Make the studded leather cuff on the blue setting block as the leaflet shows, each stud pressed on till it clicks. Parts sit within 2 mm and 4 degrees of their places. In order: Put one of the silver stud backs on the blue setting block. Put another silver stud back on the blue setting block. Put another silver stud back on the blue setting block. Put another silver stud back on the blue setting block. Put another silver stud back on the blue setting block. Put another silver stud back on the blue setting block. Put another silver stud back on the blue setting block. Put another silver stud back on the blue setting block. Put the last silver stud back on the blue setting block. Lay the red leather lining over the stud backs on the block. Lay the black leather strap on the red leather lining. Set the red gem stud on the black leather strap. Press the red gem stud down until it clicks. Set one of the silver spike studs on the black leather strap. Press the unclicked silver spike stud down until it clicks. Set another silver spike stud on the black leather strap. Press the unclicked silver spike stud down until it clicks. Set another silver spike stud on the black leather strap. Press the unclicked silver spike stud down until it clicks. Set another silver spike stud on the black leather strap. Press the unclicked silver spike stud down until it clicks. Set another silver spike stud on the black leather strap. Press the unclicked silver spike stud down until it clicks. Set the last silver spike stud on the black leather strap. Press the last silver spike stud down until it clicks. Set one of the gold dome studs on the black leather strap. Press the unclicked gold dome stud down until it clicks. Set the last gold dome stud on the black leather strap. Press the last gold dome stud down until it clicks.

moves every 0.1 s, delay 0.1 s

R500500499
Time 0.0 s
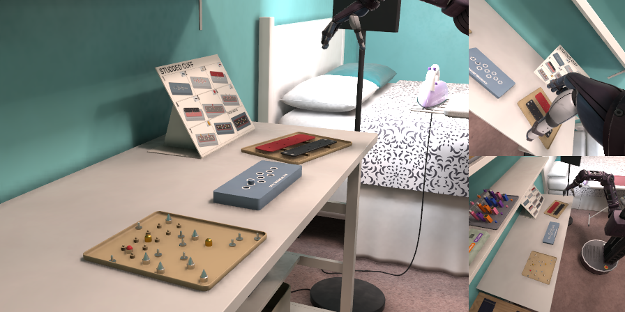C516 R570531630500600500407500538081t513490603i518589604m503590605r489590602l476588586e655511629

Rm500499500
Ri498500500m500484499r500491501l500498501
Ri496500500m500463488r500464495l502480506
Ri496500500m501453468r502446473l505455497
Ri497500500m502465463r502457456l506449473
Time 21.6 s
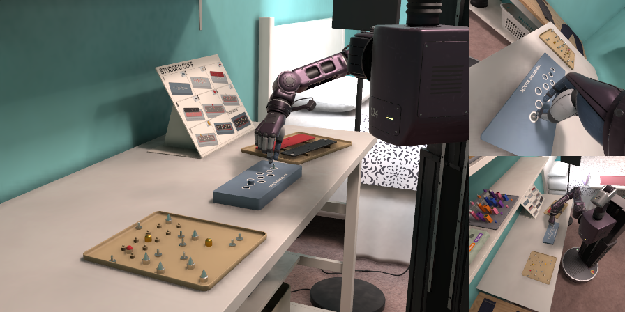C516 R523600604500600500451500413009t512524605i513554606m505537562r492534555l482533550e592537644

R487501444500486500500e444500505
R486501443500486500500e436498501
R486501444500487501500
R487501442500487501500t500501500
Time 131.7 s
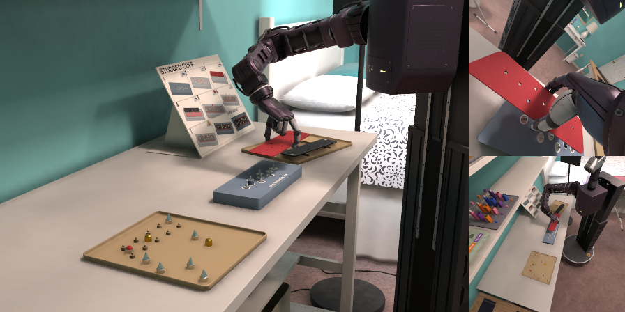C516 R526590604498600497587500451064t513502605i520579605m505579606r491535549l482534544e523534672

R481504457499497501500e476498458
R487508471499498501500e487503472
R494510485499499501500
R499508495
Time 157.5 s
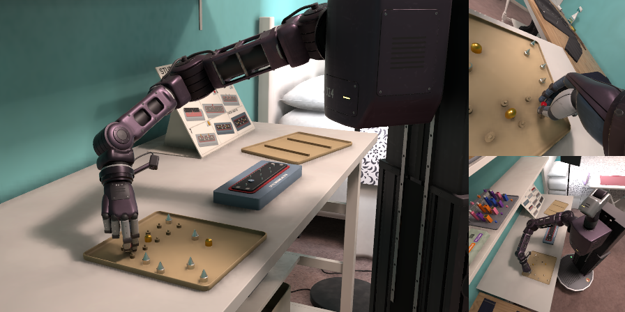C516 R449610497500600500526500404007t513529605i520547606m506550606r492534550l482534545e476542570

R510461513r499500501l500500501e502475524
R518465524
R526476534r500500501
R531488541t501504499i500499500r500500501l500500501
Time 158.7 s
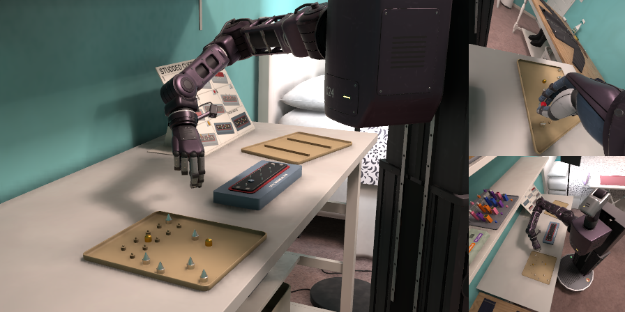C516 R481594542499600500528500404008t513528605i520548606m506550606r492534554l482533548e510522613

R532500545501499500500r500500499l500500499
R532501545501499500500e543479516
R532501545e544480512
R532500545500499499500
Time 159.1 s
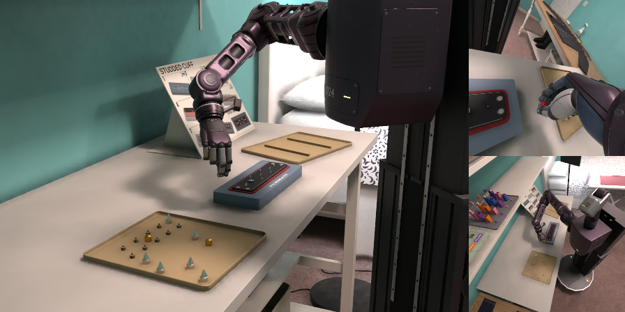C516 R493594558499600500529500404007t513529605i521548606m506550606r492534553l482533548e524515618

R532500545
R532500545t500504499m499498499
R530502543501499500500
R527506539l501500501
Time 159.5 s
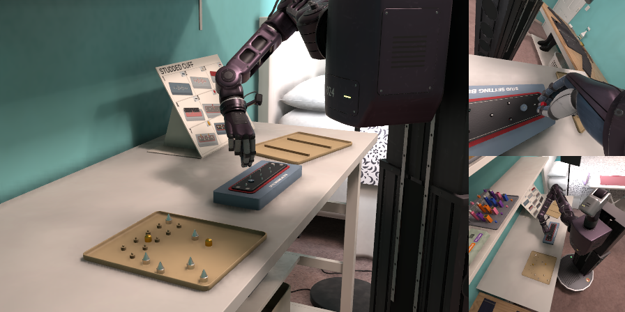C516 R507594578499600500529500404007t513529605i521548606m506550606r492534553l482533548e541506621

R521510530m500498499r500500501
R512512517500499499500
R505510507t499505498m500497499
R501505501r500500499l500500499
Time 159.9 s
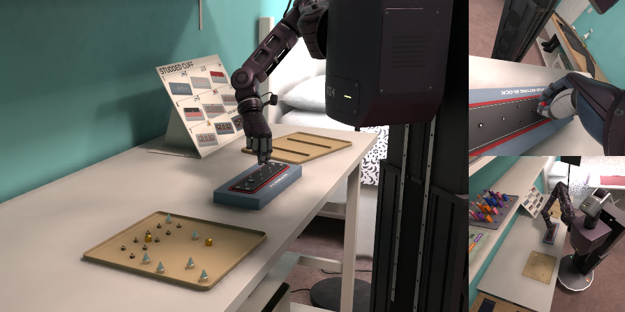C516 R516597590499600500530500405007t513529605i521548606m505550606r492534554l482533549e549504620

hold
Rt500508498i499497499m500496498r500500498
Rt501509498i499496499m500495498r500500498l500501498
Rr500500498
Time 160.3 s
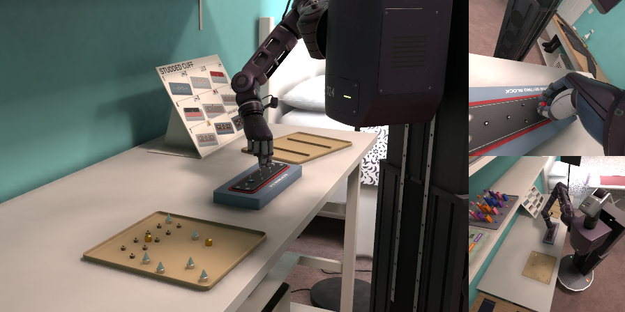C516 R516599591500600500531500405007t513529604i521548606m505550606r492534553l482533548e548505620

Rt501509497r500500498l500500498
R498500498t500507498r500501498l500501498
Rt500506498i499497499m500496498
R498500498t500505499m500497499r500501500l501500500
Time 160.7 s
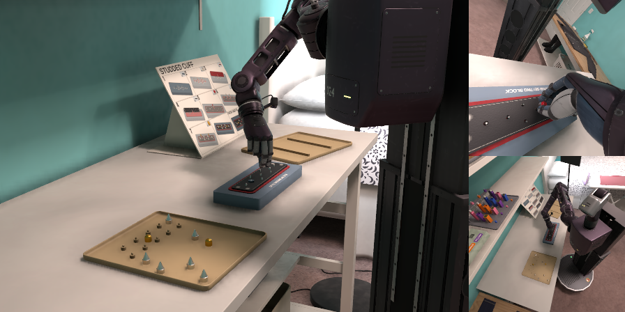C516 R516599591500600500531500405006t513530605i521548606m505550606r492534550l482534545e548505620

Rt500504499i499498499r500500501l501499501
Rr500500502l500499502
hold
Rt500504499r500500502l500500502
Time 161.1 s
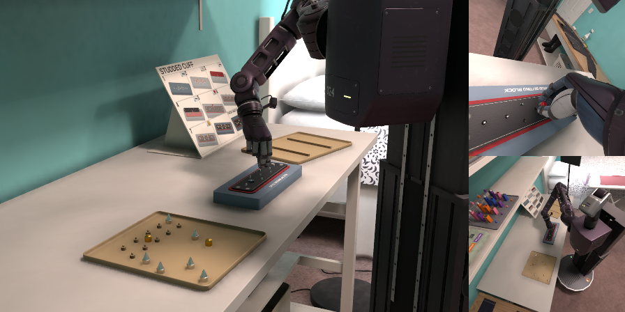C516 R516599591500600500531500405007t513529605i520548606m505550606r492535551l482534546e548505621

hold
hold
hold
R499504499
R499508500
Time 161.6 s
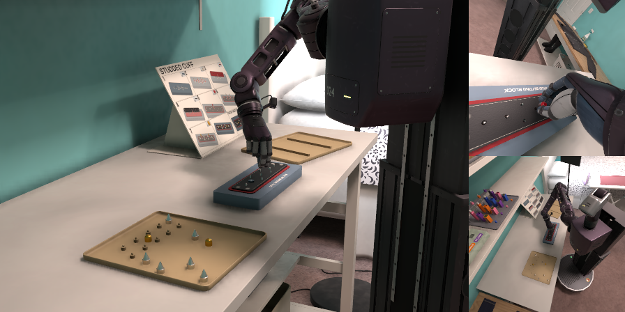C516 R516599591500600500531500405007t513529605i520548605m505550606r492535553l482533548e548505621

R499509500
R499507499
R500507499r500499501
R500506499
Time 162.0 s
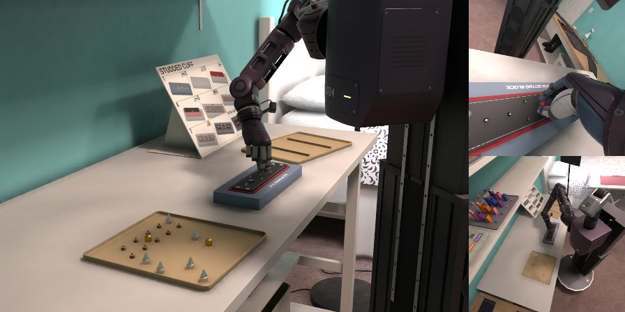C516 R515603591500600500531500405007t513529605i520548605m505550606r492535553l482533548e545507621

Rt500504499
hold
hold
Rt500502500i500499500m500499500
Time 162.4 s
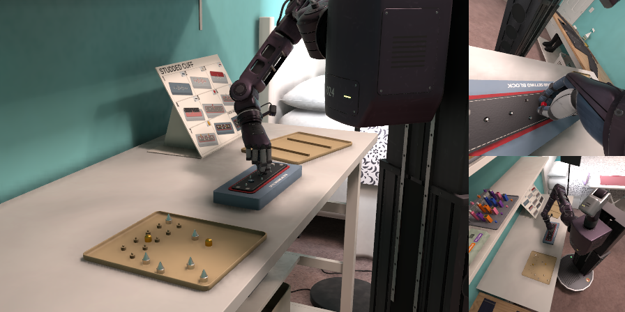C516 R515604591500600500531500405007t513529605i520548605m505550606r492534553l482533548e544508621

Rt500501500i500501500m500500501
Rt500498500i500502500m500502500
Rt500496500i500504500m500504500
Rt500493500i500507500m500507499l500500501
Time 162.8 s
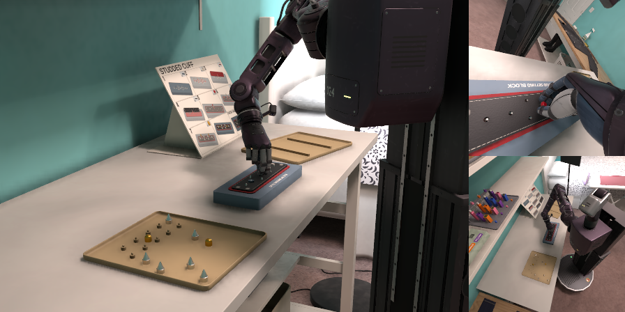C516 R515604591500600500531500405010t513528605i520549606m505551606r492534553l482533548e544508621

Rt500495499m500504499r500500501
Rt500498499i500503500r500500502l500500501
Rm500499500l500500501
R499498498t500501500
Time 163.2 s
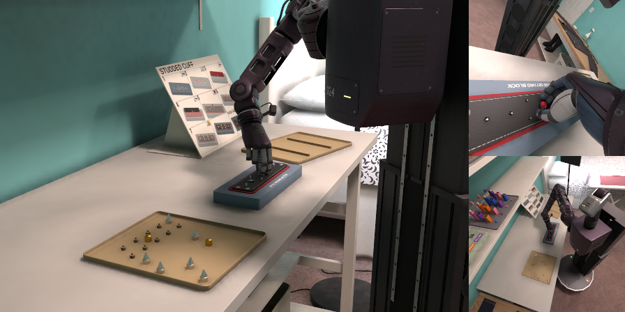C516 R515604591500600500531500405020t513523605i520555606m505556605r492534555l482533549e544508621

R499495497
R500493497501500499500l500499501
R500493497
R500494497
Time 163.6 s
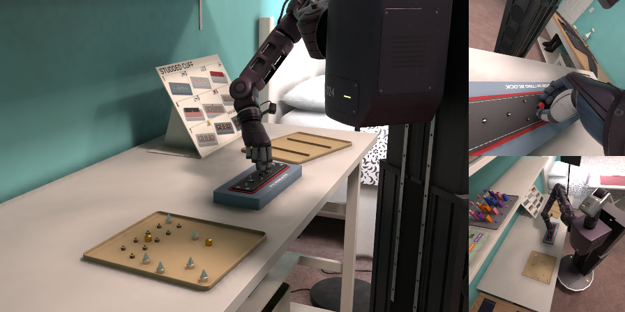C516 R515602591500600500531500405019t513523605i520555606m505555606r492534555l482533549e545507621

hold
hold
hold
Rt500505500i500494500m500494500
hold
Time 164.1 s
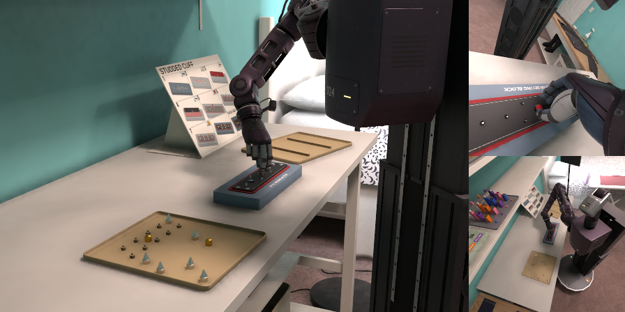C516 R515601590501600501531500405019t513523605i520555606m505555606r492534555l482532550e546506621

Rt500505500i500494500m500494500
Rt500505500i500493500m500494500
Rt500505500i500494500m500494500
Rt500505500i499494499m500494499
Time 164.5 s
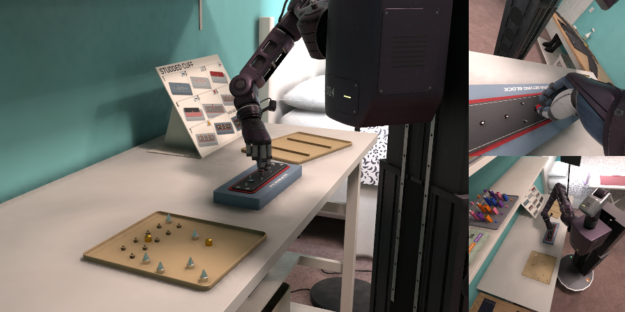C516 R515601590501600501531500405004t513530605i521547606m505547606r492534555l482532550e546506621

R500501499t500505500i499496499
R500503499t500502499
R499505498t500506498i499496499m500497499r500500499l501500499
R499506498t501511496i499494498m499494498r500500497l501500498
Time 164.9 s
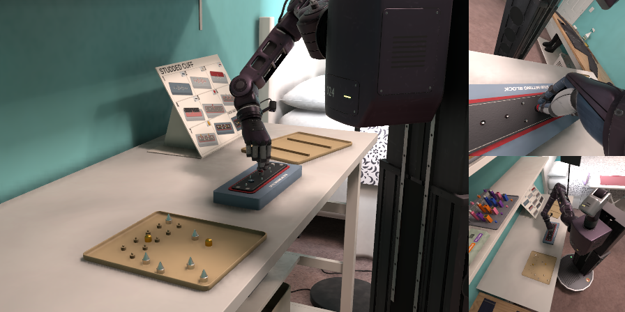C516 R515602590500600501531500405000t513534605i520543605m505543605r492534555l482532550e545507621

R500507499t501508497i499495498m500496498
R500509500i499497499l501500498
R500509499i499497499r500500498l500500498
Rt500507498
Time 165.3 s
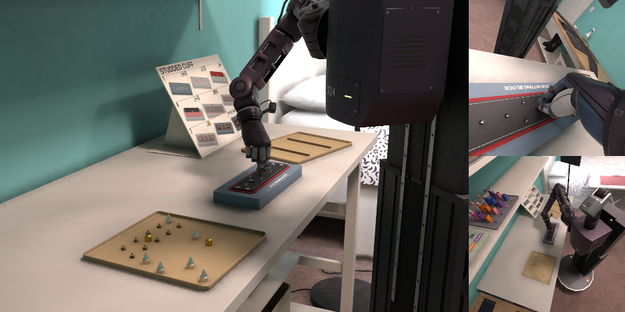C516 R515602590500600501531501405000t514535604i520541605m505542605r492534553l483533548e544507621

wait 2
R501503500
R500498499r500501499l500501499
R498494497
R495491492t500507497
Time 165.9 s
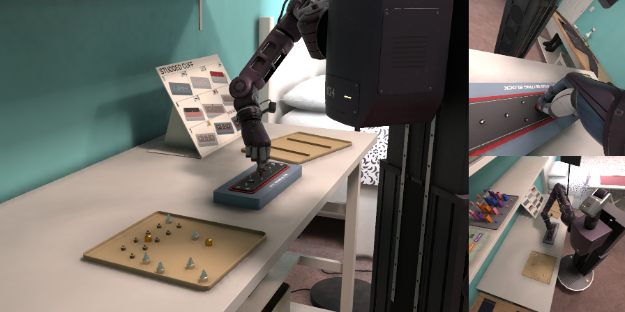C516 R515602590500600501531501405000t513535604i520541605m506541605r492534551l482533546e545506621

R487492482t500505498i499498499m499499499r500500501l500500501
R478495472t500499500i501505501m500504500r500499503l500500502
R470498464t500495500i501509501m500507500r500499504l500500503
R466500460t500493501i500507500m500508501r500500504
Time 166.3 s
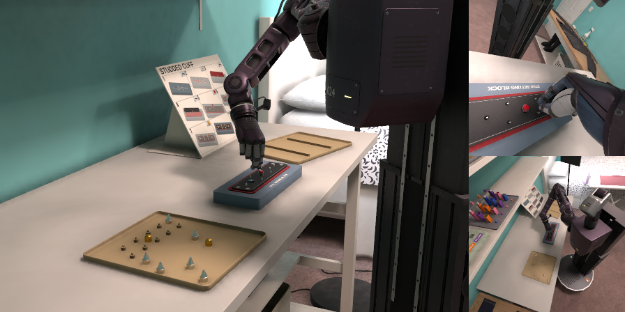C516 R510599584500600501531501405000t513535604i520542605m505542604r492534552l482533547e541507621

R464500458r500500502
R464500457t500495501i499504500m500504501l500499502
R465500458m500502500
R465500458t500497500i500503500m500503500
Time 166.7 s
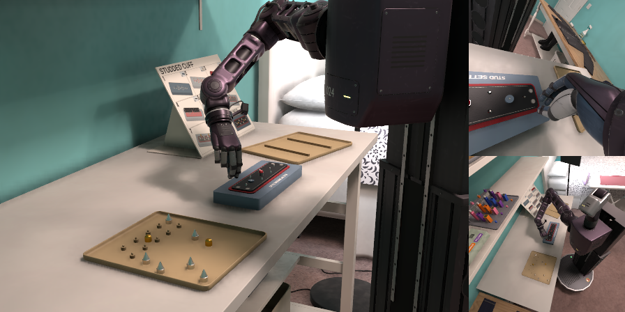C516 R495599567501600501531500405009t513528605i520550606m505550605r492534555l482533549e526514619

R465500458
R464500457t500497500i500503500m500503500
R464500458
R465502458t500497500i500503500m500502500
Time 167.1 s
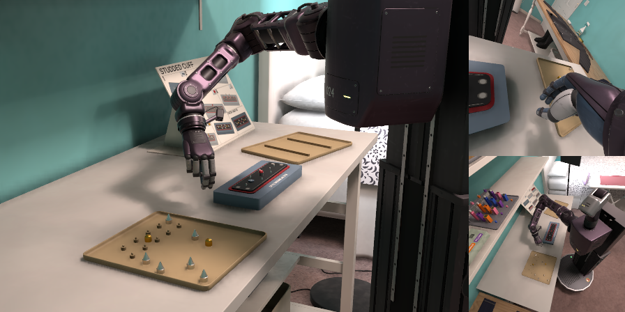C516 R480599550501600501531500405015t513525605i520553606m505553605r492534555l482532550e509523612

R470506463e465512473
R475511469m500501500
R484513481
R494513490
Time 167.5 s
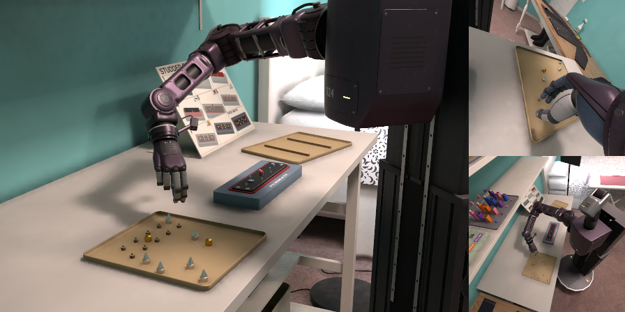C516 R467602535501600501531500405020t513523605i520556606m505555605r492534555l482532550e494529601

R499508497
hold
hold
hold
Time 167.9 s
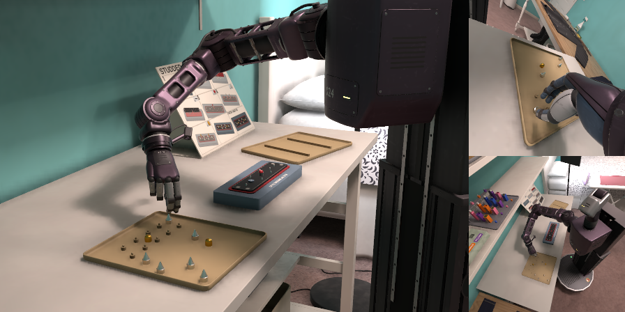C516 R465605533501600501531500405020t513523605i520556606m505556605r492534555l482532550e492531599

hold
hold
R502499500
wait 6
R498503499500500501500
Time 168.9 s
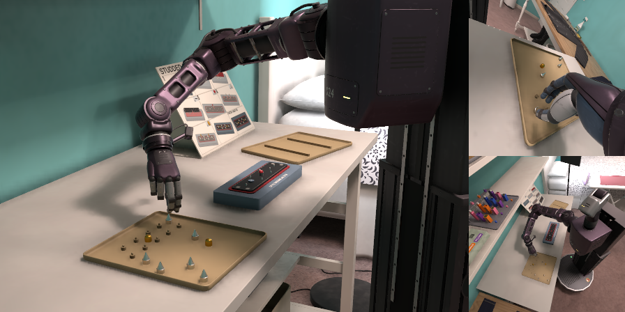C516 R465605533501600501531500405020t513523605i520556606m505556605r492534555l482532550e492531599

R496507498
R496512498
R498514498
R500513499
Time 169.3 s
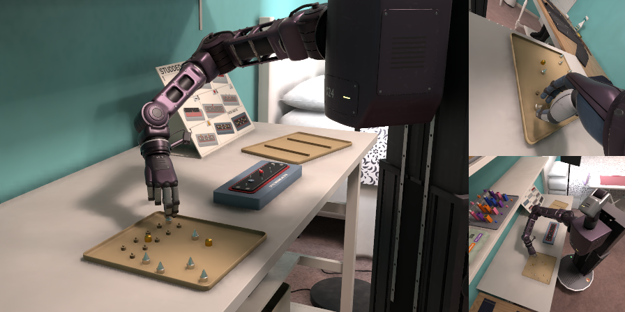C516 R463609533500600501531501405020t513523605i520556606m505556605r492534555l482532550e491532598

R501510500
R501506500
hold
R501500499
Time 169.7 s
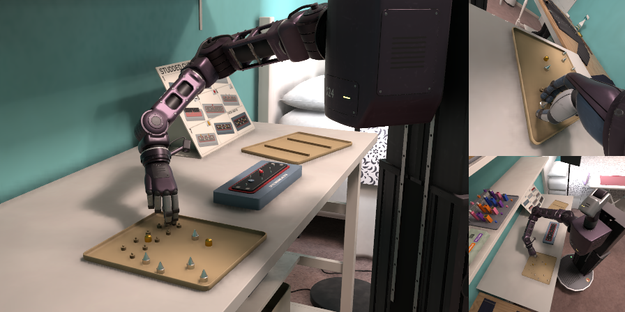C516 R463613533500600500531500405020t513523605i520556606m505556605r492534555l482532550e490535596

Rt500506500i500494500m500495500
hold
Rt500507500i500493500m500495500
Rt500503499i499496499m500499499
Rt501507498i499495499m500496499r500500499l501501499
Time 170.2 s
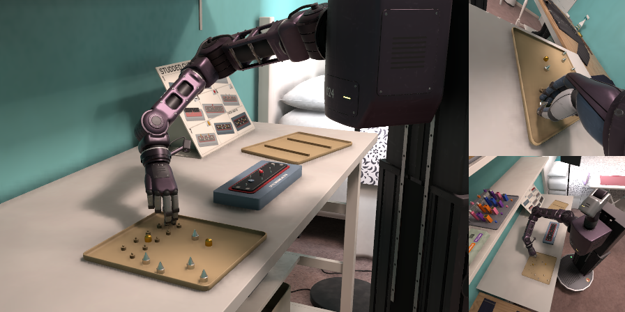C516 R463612532500600500531500405010t513528605i520551606m505551605r492534555l482532550e490535596

Rt501508497i499494498m500496498r500500497l501500498
Rl501500498
Rl500500498
Rt500506498r500500498l500500498
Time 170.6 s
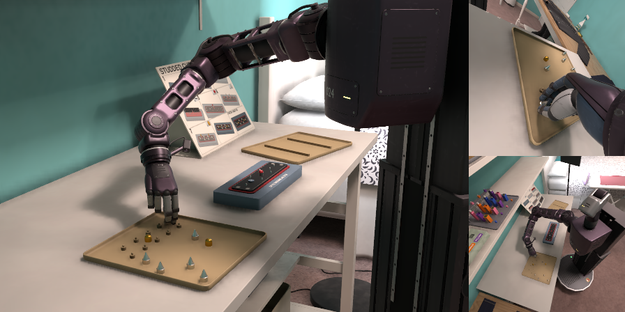C516 R463613532500600500531500405007t513530604i520550606m505549605r492534553l483533548e490535596

Rr500500498l500500498
Rr500500498l500500498
hold
R501497499r499501498l500501498
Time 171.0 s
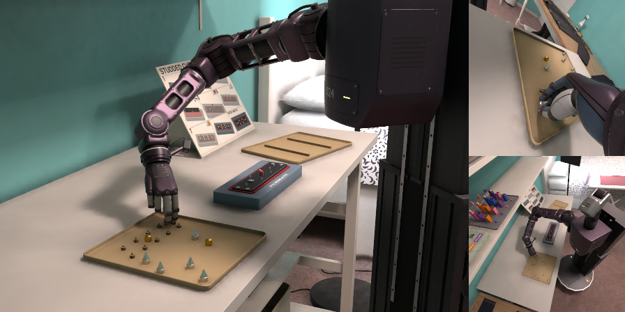C516 R463613532500600500531501405007t513530604i520550606m505549605r492533550l482533546e490535596

R501491499
R501480501499500500500
R503467503
R509462510
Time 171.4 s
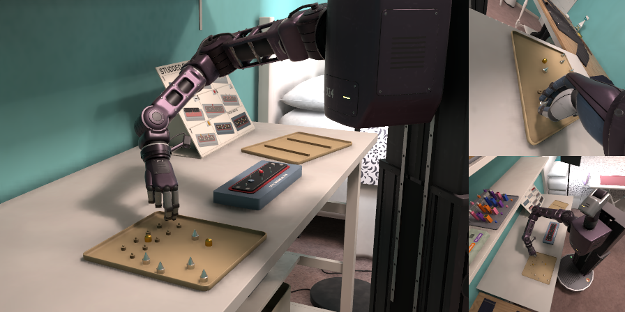C516 R464609533500600500531500405007t513530604i520549606m505549605r491534549l482534544e491533598

R517465520
R525475530r500501499l500501499
R530487537
R533496541
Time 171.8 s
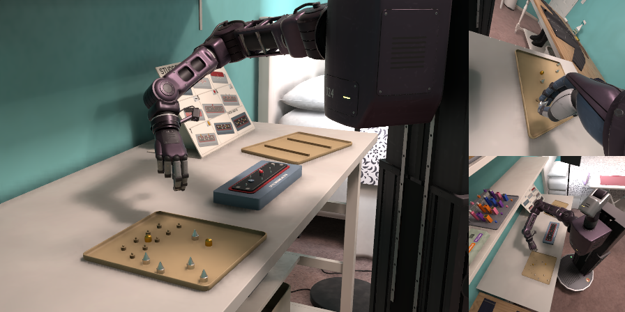C516 R470595541499600500531500405007t513530604i520549606m506549604r491534549l482534544e501525607

R533499542
R534500542
R534500542
R533500542e541484513
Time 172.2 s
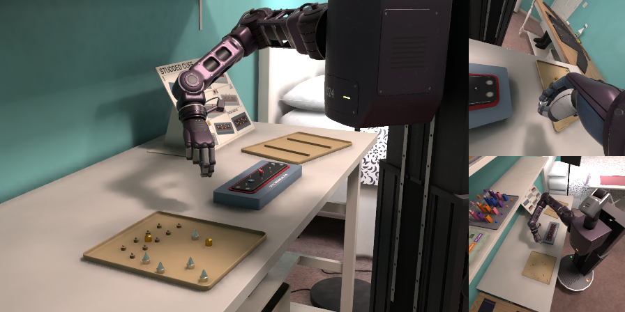C516 R486594560499600499531500405007t513530604i520549606m505549604r491535548l482535543e522516618

R533500541
R533500541
R533500542
R532500542
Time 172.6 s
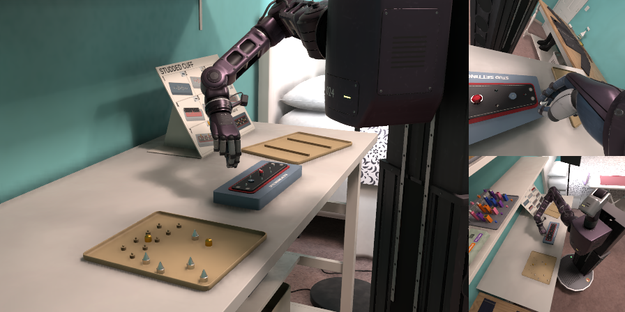C516 R498594576499600499531499405007t513530604i520549606m506549604r491535548l482535543e535511621

R532501542
R533501541
R533501542
R531502540
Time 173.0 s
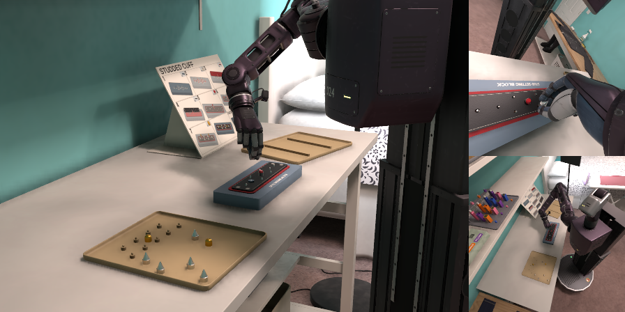C516 R512594594499600499531499405007t512530604i520549606m506549604r491535548l482535543e549505620

R528506536
R521510527
R512512516
R505509506
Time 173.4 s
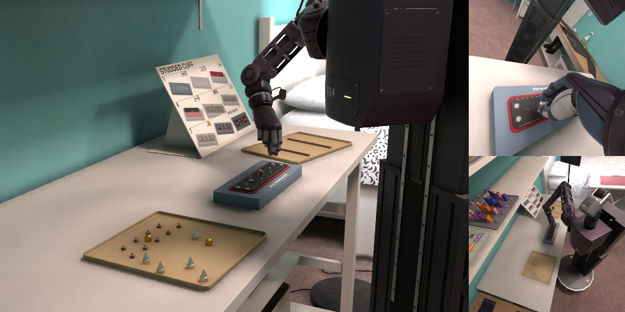C516 R525597610499600499531499405007t512530604i520549606m506549604r491535548l482535543e557505620

R500504500
hold
hold
R500500499
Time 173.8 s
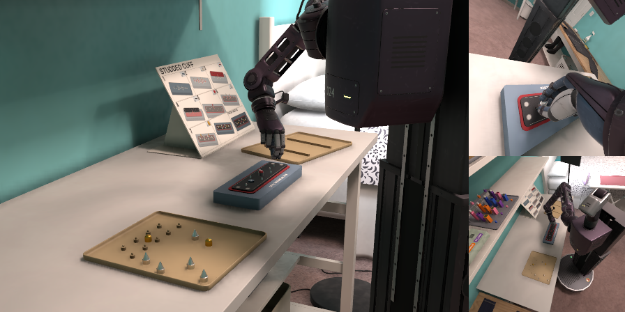C516 R525599610500600500531500405007t512530604i520549606m506549604r491535548l482535543e556506620

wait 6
R498499498
hold
hold
hold
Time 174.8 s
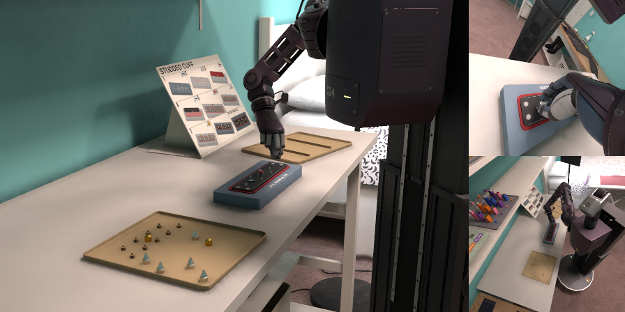C516 R525599610500600500531500405007t512530604i520549606m506549604r491535548l482535543e556506620

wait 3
R499504499
R499507499
R499508499
R499507499
R499506499
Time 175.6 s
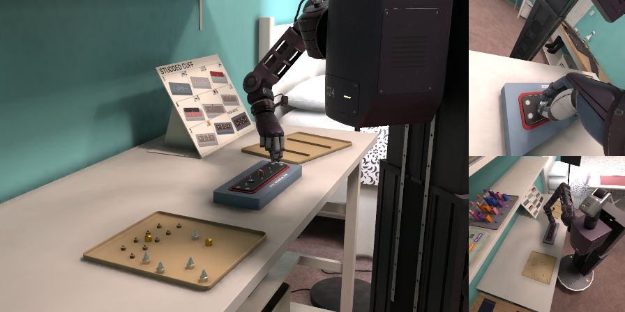C516 R525602610500600500531500405007t512530604i520549606m506549604r491535548l482535543e555507620

R500505499
R500503499
hold
hold
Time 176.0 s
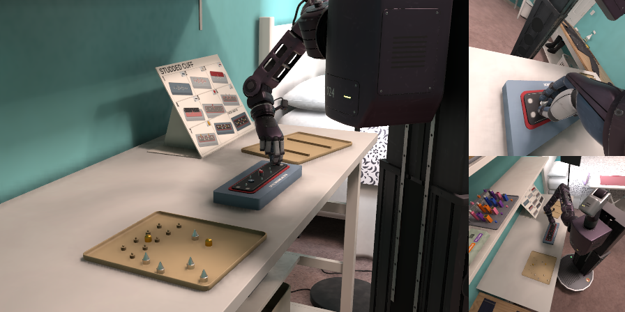C516 R525604611500600499531500405007t512530604i520549606m505549604r491535548l482535543e554509620

hold
Rt501503499i499498499m500499500
Rt501500500i500499500m500499500
Rt500498500i500502500m500502500
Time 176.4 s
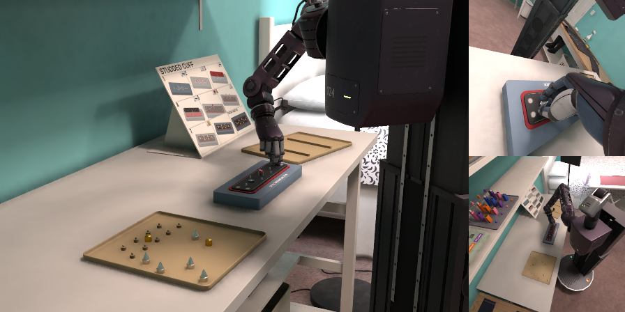C516 R525604611500600500531500405008t512529604i520550605m506550605r491535548l482535543e554509620

Rt500496500i500504500m500504500
Ri500504500m500504500
Ri500504500r500500501l500500501
Rt500498500r500498502l500500502
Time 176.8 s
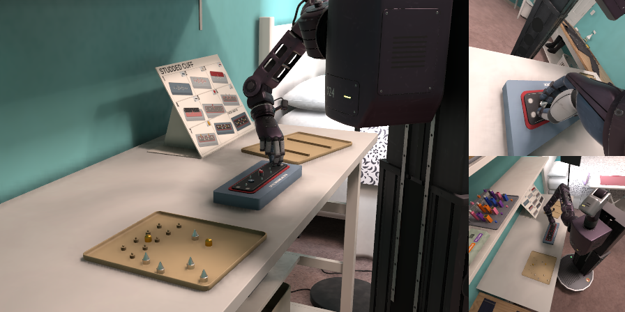C516 R525604611500600500531500405016t512525604i520554606m506554605r491535548l482535544e554509620

Rm500501500r500499505l501498504
R499498498
R500495498501500500500r500500503l500500502
R500494498t500504501i500494500m500496501r500500503l500500503
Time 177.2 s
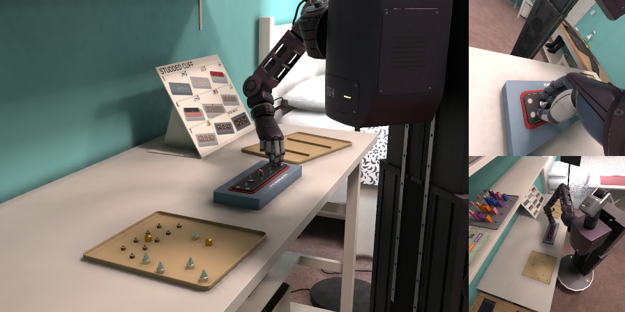C516 R525603610500600500531500405018t512524604i520555606m506554605r492534553l482533548e554508620

Rr500500503
Rt500504500i500494500m500495500
Ri499498499m500498499
Rt501506498i499496499m500496499r500500499
